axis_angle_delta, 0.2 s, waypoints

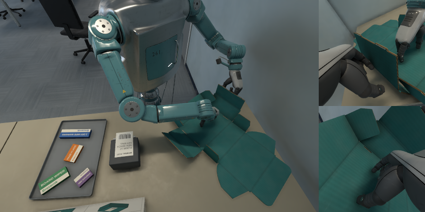R 469 27 797, 1 0 -100, 11 99 0, 44, tips 15 7 124, 14 89 125, 6 44 73. L 453 179 876, -7 -26 -96, -96 29 -1, 29, tips 15 -16 124, 15 -77 126, 6 -44 74. Base. Camera 622 -446 1464, -47 41 -78, 66 75 0

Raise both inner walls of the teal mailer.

right position: -0.2 -0.5 -1.6; rotation: -0.87 0.22 0.44 1.9; gripper: 4.7; thumb: 0.0 -0.4 0.0; index: 0.1 0.0 0.1; middle: 0.0 0.0 0.0
left position: 0.0 0.0 4.0; rotation: 0.41 -0.18 -0.89 5.6; gripper: 2.9; thumb: 0.0 0.1 0.1; index: 0.0 0.0 0.0; middle: 0.0 0.0 0.0
base: 0.0 0.0 0.0
